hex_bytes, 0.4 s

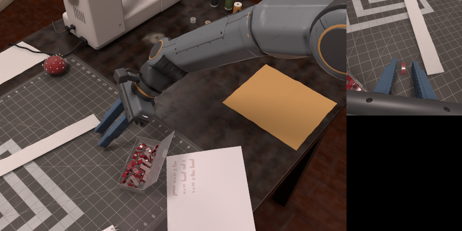R -176 748 558, -63 75 -20, -30 1 95, 34. Camera 1682, 0 77 64, 100 0 0

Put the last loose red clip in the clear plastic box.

7C27FE87D800800800BC0
